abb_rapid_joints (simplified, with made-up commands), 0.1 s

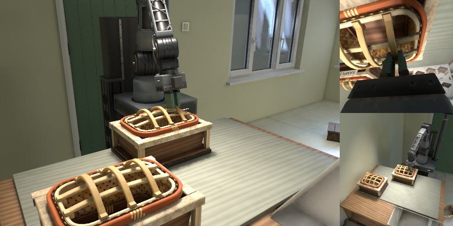R joints 17 2 135 7 33 -23, 389 -88 180, 20 1 -98, -2 100 0, 11. Torso joints 508. Base. Camera 1131 -598 455, -79 53 -32, 56 83 0
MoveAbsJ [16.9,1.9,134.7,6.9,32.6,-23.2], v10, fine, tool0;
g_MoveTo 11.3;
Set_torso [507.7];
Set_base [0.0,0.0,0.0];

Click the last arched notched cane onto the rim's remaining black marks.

MoveAbsJ [16.9,1.9,134.7,6.8,32.6,-23.1], v10, fine, tool0;
g_MoveTo 26.3;
